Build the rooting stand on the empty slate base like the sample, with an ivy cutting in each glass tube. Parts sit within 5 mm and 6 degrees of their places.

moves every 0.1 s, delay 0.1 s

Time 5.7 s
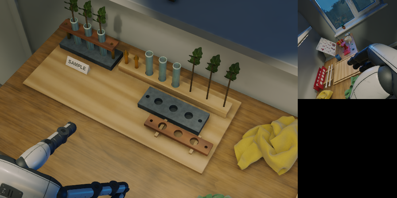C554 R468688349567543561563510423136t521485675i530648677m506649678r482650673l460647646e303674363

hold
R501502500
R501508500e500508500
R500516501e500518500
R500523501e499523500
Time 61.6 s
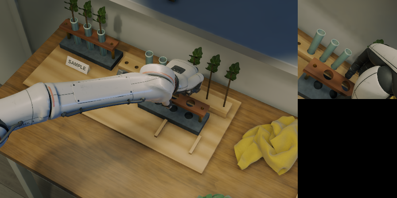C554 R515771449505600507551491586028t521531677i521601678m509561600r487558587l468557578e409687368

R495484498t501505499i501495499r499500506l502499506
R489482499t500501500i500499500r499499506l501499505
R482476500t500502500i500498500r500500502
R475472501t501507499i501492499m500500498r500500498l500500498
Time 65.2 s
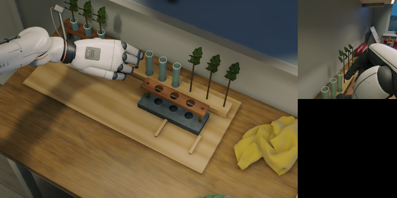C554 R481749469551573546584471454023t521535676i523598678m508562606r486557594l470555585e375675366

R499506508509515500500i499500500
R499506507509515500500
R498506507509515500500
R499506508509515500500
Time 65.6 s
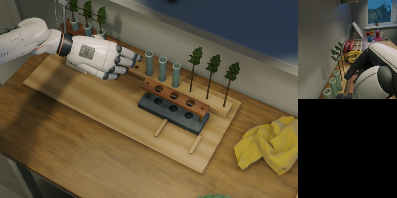C554 R481752472560567543572477434024t521535676i522598678m508562606r486557594l470555585e378678377

R500506508509515500500
R500507508509515500500
R501507509509515500500
R502508508508515500500
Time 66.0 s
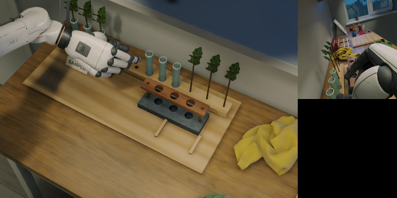C554 R481754476570562537554488417024t521535676i522598678m508562606r486557594l470555585e381684389

R503508507507513500500
R504508507507511500500
R505506506506509499500
R505505504504507499500
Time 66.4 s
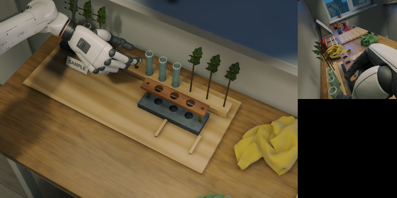C554 R483758479576558529538497408024t521535676i522598678m508562606r486557594l470555585e384692398

R505504503503505500500
R504503501502503500500
hold
hold
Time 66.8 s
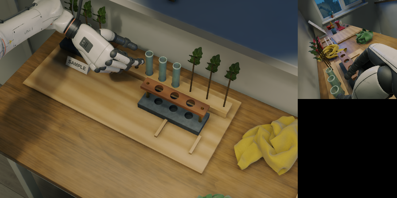C554 R485760480578557527533499406024t521535676i522598678m508562606r486557594l470555585e386695401

hold
hold
R502500502
R506502504
R511506505501499500500
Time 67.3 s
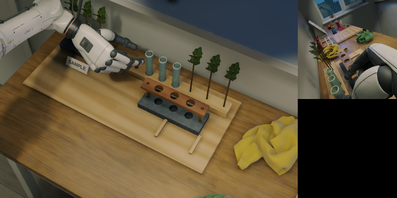C554 R486760481578557527533499406024t521535676i522598678m508562606r486557594l470555585e387696402

R514509506
R515509505
R513508504
R509506502
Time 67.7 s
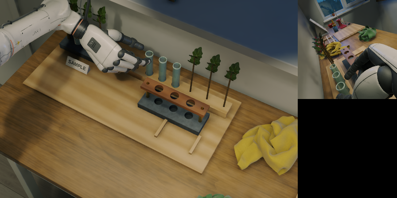C554 R492764484577557528534500406024t521535676i522598678m508562606r486557594l470555585e390700406

R505503501t500502500i499496499
R503501500t500504500i499494499
R501500500
Rt500504500i500496500
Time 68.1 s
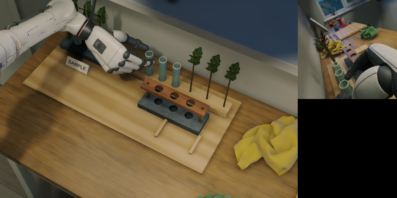C554 R494766484577557528534500406019t521538676i521595678m508562605r486557594l470555585e391701406

Rt500503500i500497500
R500499499t500503500i501497500
Rt500503500i501496500
Rt500504500
Ri500497500m499500500
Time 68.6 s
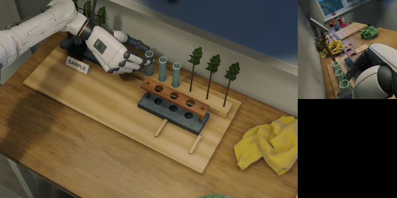C554 R494766485577557528534500406011t522543676i523590678m508562605r486557594l470555585e391701406

Rt499503500i500496500
Rt500504500
Rt500501500i500499500r500500499
Rt501504499i500496499m501500498r500500498l500500498
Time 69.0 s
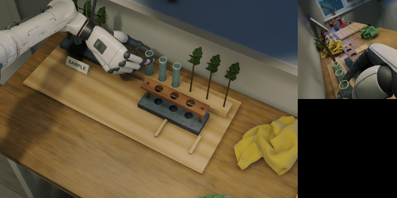C554 R494766485577557528534500406009t521545677i523588678m508562605r486557594l470555585e391701406

Rt501508497i500492497m501500495r500500496l501500496
Rt501509497i500491497r500500496
Rt501510497i501490497m500500495r500500496l501501496
Rt501510498i501491498m500500496r500500496l501501496
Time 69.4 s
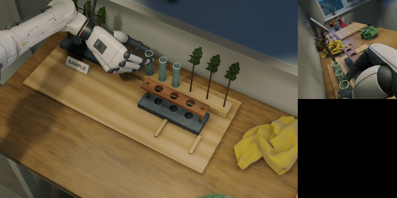C554 R494766485577557528534500406007t522546676i522587678m509562601r486557590l470555581e391701406

R500497499m500500496r500500496
R499492499m500500496r500501496l500501497
R499485499m500500496r500501496l500501497
R499478499m500500496r499501496l500501497
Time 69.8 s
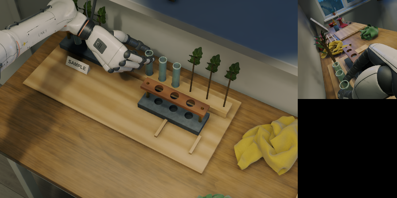C554 R494764485577557528534500406007t521546676i522587678m509563596r486557585l470557577e391700406

R500472496m500500496r499501496l500501497
R501468490m500500496
R503465480
R507466468m500501497r500502498l500501499
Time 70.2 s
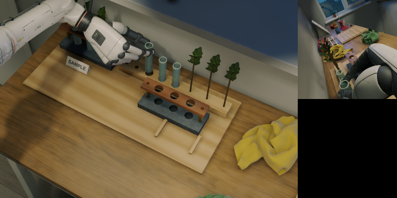C554 R495751482577557528534500406007t521546676i522587678m509563591r486558581l469558574e389695400

R513469460
R520476457501500500500
R526482456
R531487456
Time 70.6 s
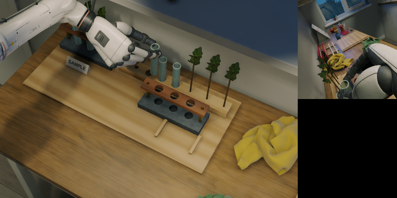C554 R504739462577557529535501406008t521546676i522587678m509564589r486560580l469559573e388685386

R532492460
R535497463
R534501468
R529505476
